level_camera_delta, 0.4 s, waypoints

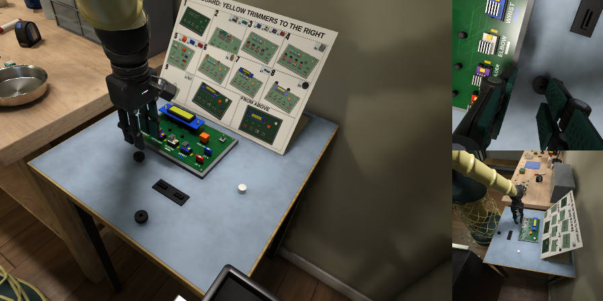R -147 424 474, 1 100 1, -55 1 -84, 33. Base. Camera 494, 6 70 72, 100 -9 0

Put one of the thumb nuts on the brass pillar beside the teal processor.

R489524484499500501500 B500500500
